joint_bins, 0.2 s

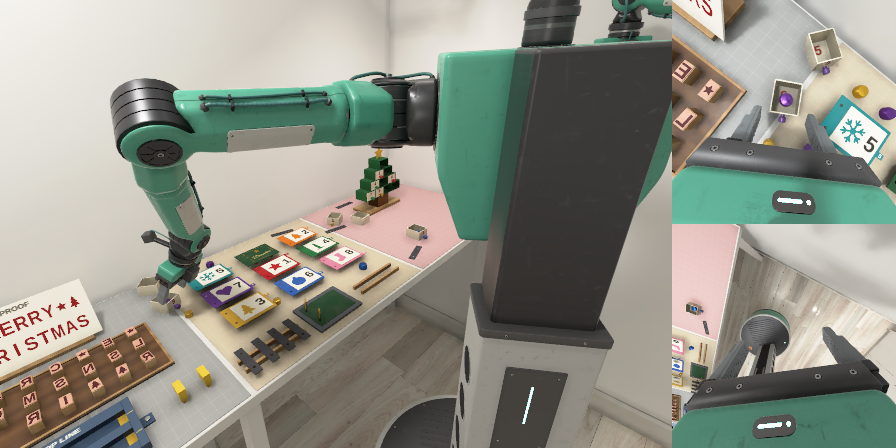R joints 129 58 -108 112 -66 98 -128, 492 -302 1244, 0 0 -100, 0 -100 0, 110. L joints 80 131 -131 102 37 -33 94, 26 806 831, 4 50 -86, 99 -10 -1, 66. Torso joints 699. Base. Camera -631 201 1366, 88 20 -43, 20 -98 -6

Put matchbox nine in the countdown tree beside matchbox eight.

128 128 128 128 128 128 128 255 136 124 119 120 125 131 130 152 128 128 128 128
